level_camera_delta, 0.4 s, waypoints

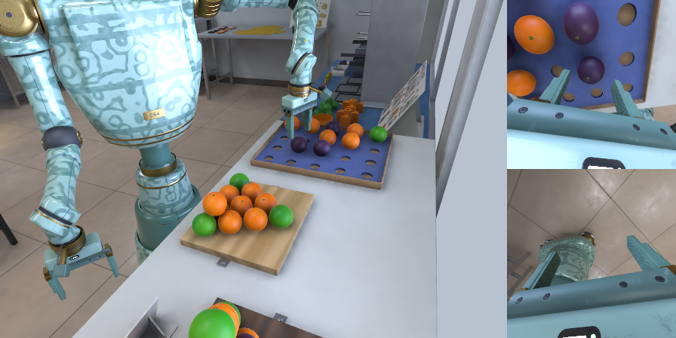R -437 618 516, 0 100 0, -87 0 -50, 110. L 117 448 937, -1 100 0, -76 0 -65, 68. Base. Camera 1385, -3 53 85, 100 6 0

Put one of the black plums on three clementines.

R500500500 L500551502500500500500 B500500500
